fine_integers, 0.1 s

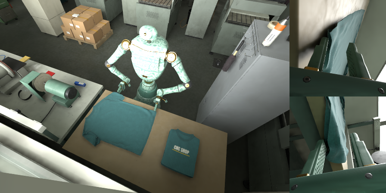R 365 -245 5, 100 0 -3, 3 1 100, 43. L 442 239 30, 93 2 -37, 37 -2 93, 33. Base. Camera 1163 387 1283, -55 -21 -81, -38 93 2
36518,-24529,517,12295,12326,11862,4264,44152,23865,2961,14932,14900,10368,3275,0,0,0

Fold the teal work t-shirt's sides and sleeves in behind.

36042,-24528,1181,12297,12329,11860,3364,44976,23865,2924,14935,14915,10370,3302,13,2,0
